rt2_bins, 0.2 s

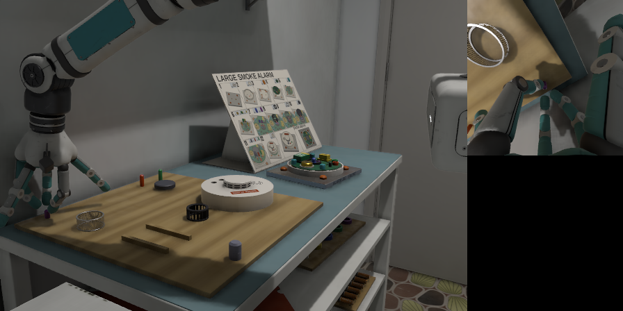R 824 69 41, 17 -3 -99, 97 -16 17, 19, tips 0 -17 147, 113 -37 129, 10 14 146, -11 14 147, -113 -37 129. Base. Camera 187 655 326, 38 -90 -23, -92 -39 0

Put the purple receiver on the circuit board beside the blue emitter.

0 128 127 121 128 128 128 224 128 128 128 128 128 128 128 128 128 128 128 128 128 128 128 128 128 128
